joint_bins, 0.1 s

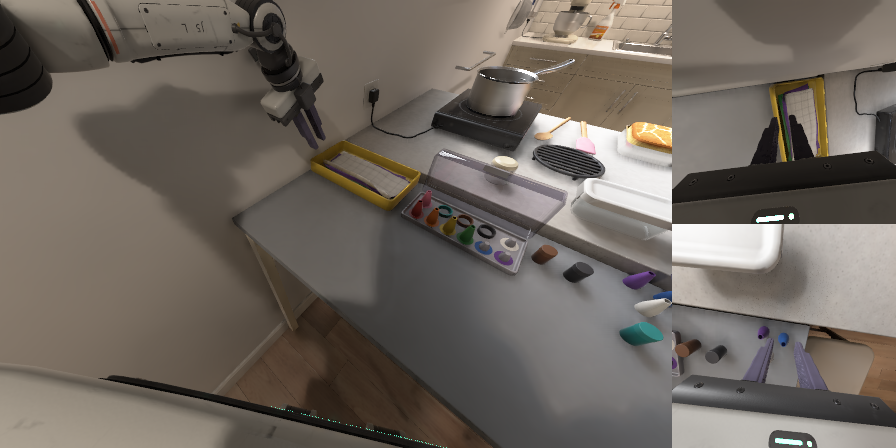R joints 109 76 -106 72 -86 93 -155, 436 -580 65, 0 0 -100, -50 -87 0, 39. L joints 114 25 -117 65 -67 60 -86, 679 159 141, 39 -19 -90, 77 -46 43, 20. Torso joints 337. Base. Head 10 48. Camera 148 14 424, 66 12 -74, 17 -98 0

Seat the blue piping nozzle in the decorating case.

127 129 128 129 128 127 128 71 128 128 128 128 128 128 128 40 128 128 128 128 128 128
